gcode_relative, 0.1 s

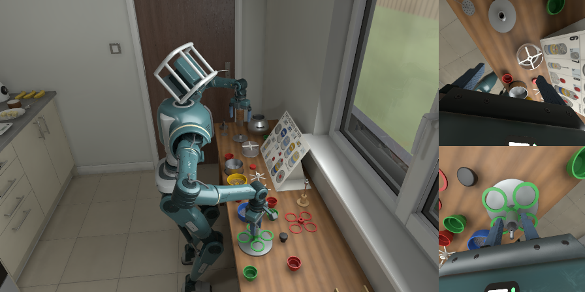R 298 -443 86, 0 1 -100, -65 -76 -1, 38. L 349 303 233, 0 1 -100, 77 -64 -1, 110. Base. Camera 80 -1322 1057, 7 85 -53, 99 -10 -3

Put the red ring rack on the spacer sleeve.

T1 G91 G1 X-0.1 Y0.1 Z11.8
